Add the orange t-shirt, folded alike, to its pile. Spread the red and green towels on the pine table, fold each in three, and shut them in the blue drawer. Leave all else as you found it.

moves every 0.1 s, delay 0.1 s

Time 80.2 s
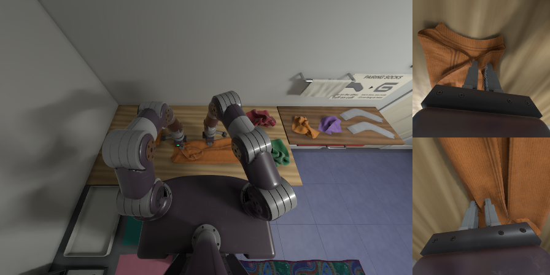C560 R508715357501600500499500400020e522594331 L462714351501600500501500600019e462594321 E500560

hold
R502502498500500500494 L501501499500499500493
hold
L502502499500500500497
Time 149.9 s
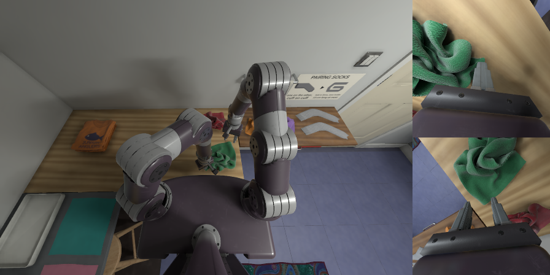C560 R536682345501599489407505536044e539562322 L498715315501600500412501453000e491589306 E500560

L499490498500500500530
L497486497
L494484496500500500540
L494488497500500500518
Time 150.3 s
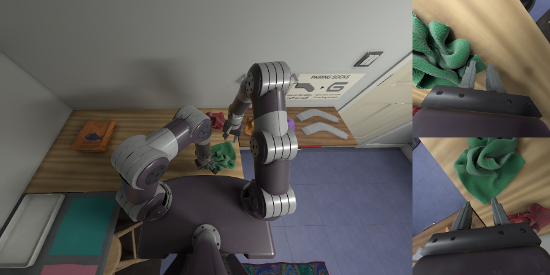C560 R535682345501599489407505536044e539562322 L497709314501600500412501453039e490585305 E500560

L495493497
L497497498
hold
hold
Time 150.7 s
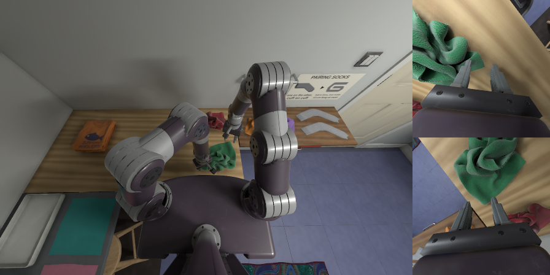C560 R535682345501599489407505536044e539562322 L496706313501600500412501453044e488581304 E500560

hold
hold
hold
L498502499
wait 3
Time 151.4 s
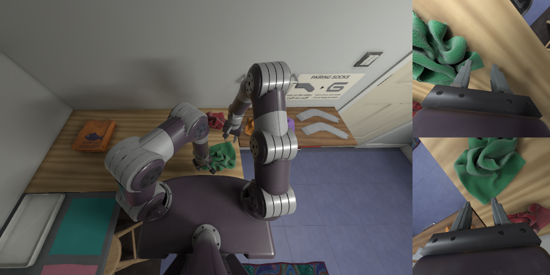C560 R535682345501599489407505536044e539562322 L495707313501600500412501453044e488581304 E500560

L503501500501506500500
L506501502501512499500
L506502503502515499500
L505502503502516499497
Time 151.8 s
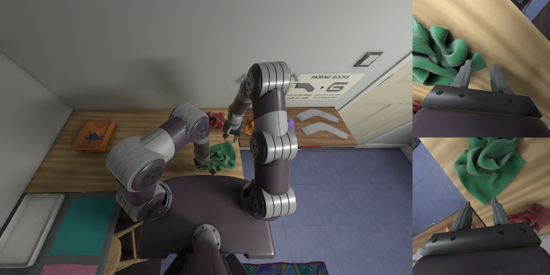C560 R535682345501599489407505536044e539562322 L497707314501600501407502463044e488581304 E500560

Re500498499 L503503501502515499500e497502495
L502504501502514499500
Re500500500 L501507500501511499500e496507495
Re499500500 L501512499501508500500e497511496
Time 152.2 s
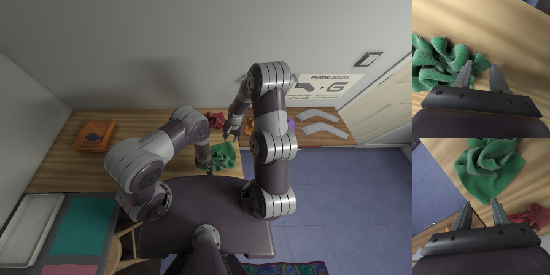C560 R535682345501599489407505536044e539562322 L499708315503600503401504485041e488583302 E500560

Re500500500 L500517499500507500500e499515499
Re500498499 L500520499500507500500e500517500
L500513499e500510501
hold
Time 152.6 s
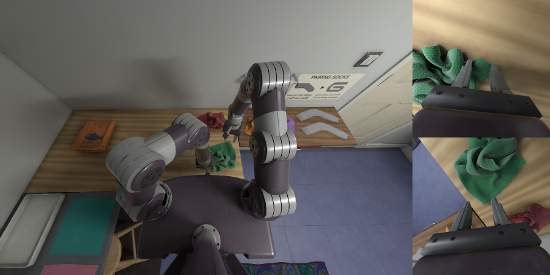C560 R535682345501599489407505536044e539562322 L499714315503600503400503496041e488589302 E500560

hold
hold
hold
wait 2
L500504499499500500490
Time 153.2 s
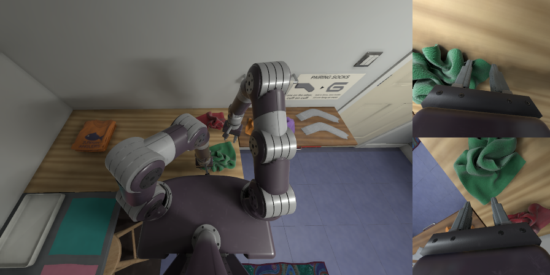C560 R536682345501599489407505536044e539562322 L499714315504600504400504496041e487590302 E500560

L501504499499500500490
L500505498499500501490
L499504498500500501490
L499504497499500501490
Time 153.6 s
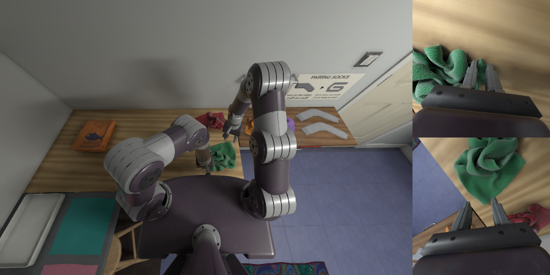C560 R536682345501599489407505536044e539562322 L500714315504600504400504496021e487590301 E500560

L499505497499500501490
L498505498499499501494
L498505498499499501494
hold
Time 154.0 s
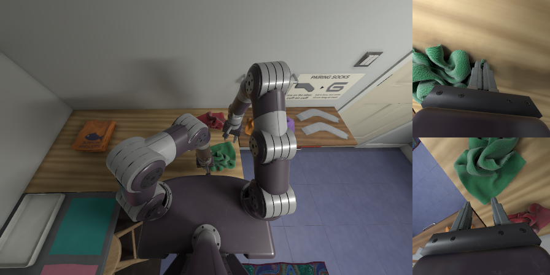C560 R535682345501599489407505536044e539562322 L500714315504600504400504496006e488590302 E500560

hold
hold
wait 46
R497502499 L495498498500500500500
R494503498 L492492498501500499500
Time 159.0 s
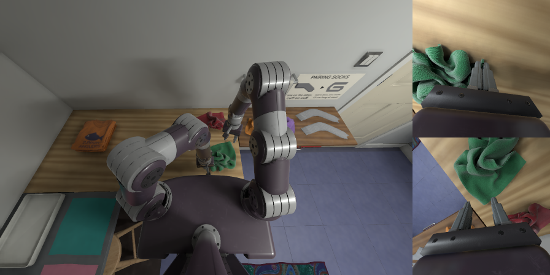C560 R535682345501599489407505536044e539562322 L500714315504600504400504496006e488590302 E500560

R492504498501500499500 L491489499501499499490
R491504498 L490488499502500499500
R491505498 L488489499502500499500
R491505498 L487490500502500499500
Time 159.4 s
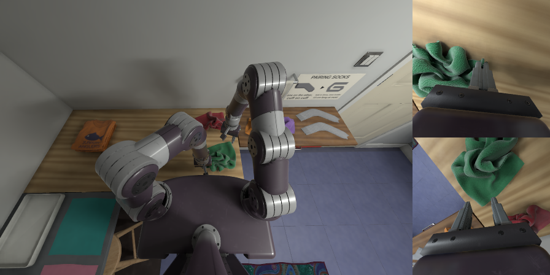C560 R533683344502599490407506536044e537563322 L497709315505600506400506496004e484585299 E500560

R491506498 L486492501502500500500
R490506498 L484493501502500501500
R488506499500500499500 L481493501503500501500
R487507499 L479494502503501501500
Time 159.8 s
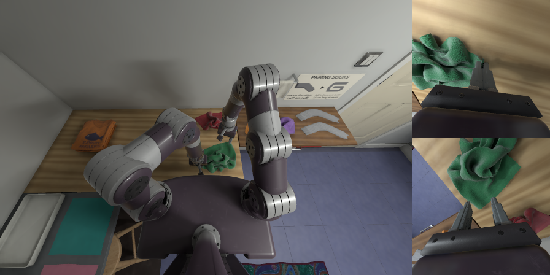C560 R529686344502599490407506536044e534565323 L491705316506599509400506497004e480580300 E500560

R486507498 L478494502503501502500
R486508498 L476495501503500502500
R486508499 L474495502503500502500
R484509499 L472495503503501502500
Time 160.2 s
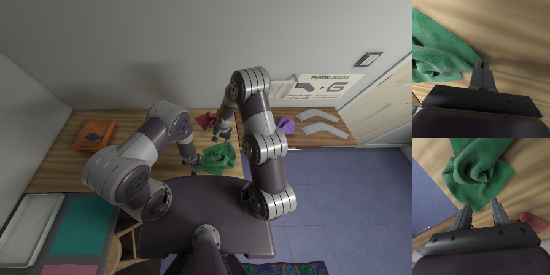C560 R523689344503599490407507536044e529568324 L481702317505599514400505498004e475576302 E500560

R483509498 L470496504503501501500
R483509498501500499500 L468497504503500501500
R482510498 L466498503503500502500
R483510498 L468499503503501502500
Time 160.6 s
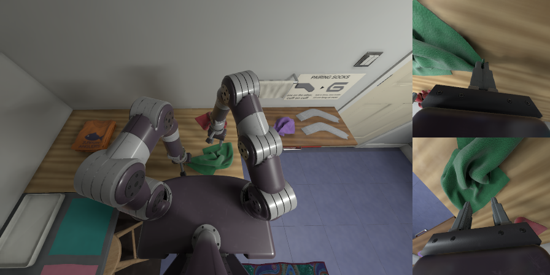C560 R516692344504599490407508536044e523571324 L468699319504598518400504499004e465574304 E500560

R489506499 L480500502
hold
hold
L501501499500500501500
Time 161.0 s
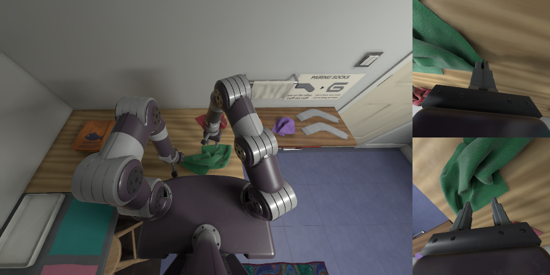C560 R511695343505599490407508536044e520574324 L459699320503598520400503500004e458574305 E500560

hold
hold
hold
hold
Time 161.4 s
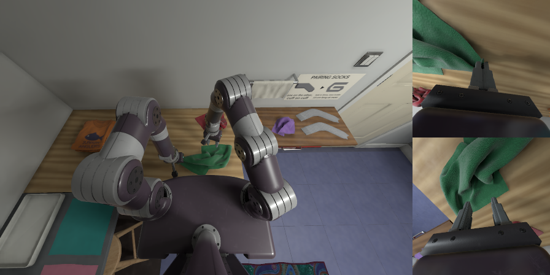C560 R511695343504599490407508536044e520574324 L459699320502598520400502500004e458574305 E500560

L501500500
L502500500
hold
hold
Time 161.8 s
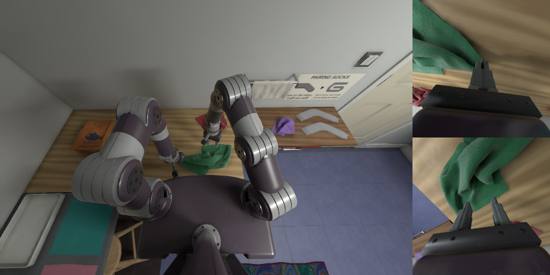C560 R511695343504599490407508536044e520574324 L459699320502598520400502500004e458573305 E500560

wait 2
Re500500500 Le500498507
Re500499499 Le501498512
R500499499500498500500 L497501504
R499496496500496500500 L492501512498500501500
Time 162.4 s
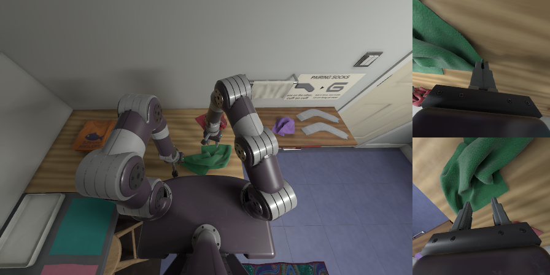C560 R511695343504599490407508536044e520574324 L459699320502598520400502500004e458573308 E500560

R497495494500494501500 L488501517497500501500
R496494494500493501500 L486501519497500501500
R495495494499493500500 L486501519497500501500
R494495495499493500500 L487500519497500501500
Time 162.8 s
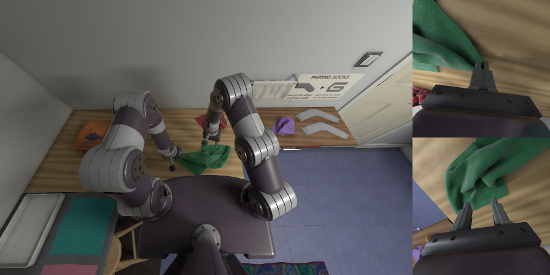C560 R510692342504599491404507529044e519571322 L455699327501599516400501500004e454573311 E500560

R493495496500493500500 L488500519497500501500
R493496495500494501500 L487501519497499502500
R492497495500494501500 L487500520497499501500
R492498496500495500500 L488499519497500500500
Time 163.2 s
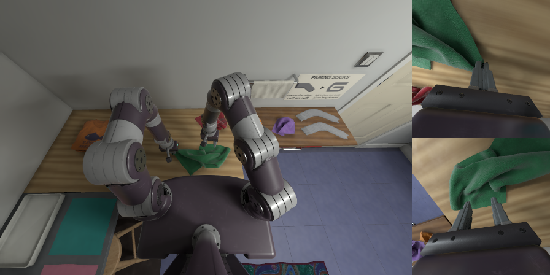C560 R507690340505599491402507519044e517569320 L449699336500599511400500499004e450574314 E500560

R490498496500495500500 L487500520498500500500
R488498496500495500500 L487500519498500500500
R487498497500496500500 L487499519498500500500
R486498497500496500500 L488499518498500500500
